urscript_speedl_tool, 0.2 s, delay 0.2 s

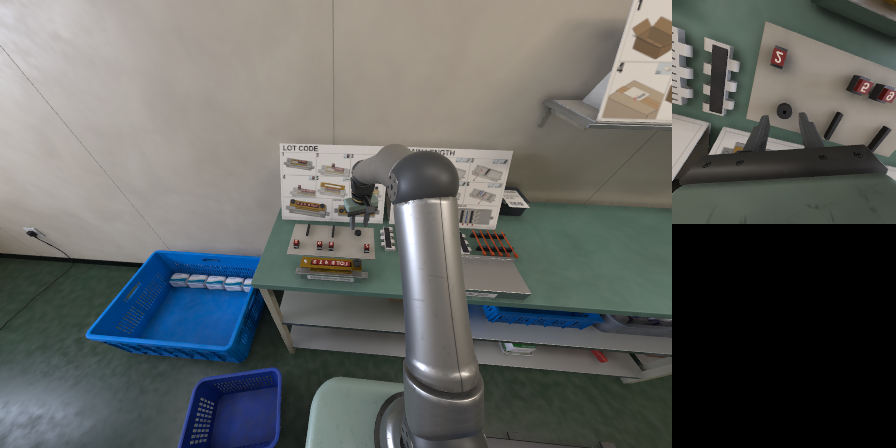R 86 593 596, 0 100 -1, -95 0 -31, 41. Camera 652, 0 70 71, 100 0 0

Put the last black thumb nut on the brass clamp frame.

speedl(in_tool([0.000, 0.000, 0.000, 0.00, 0.01, -0.02]), a=5)
rq_move(159)
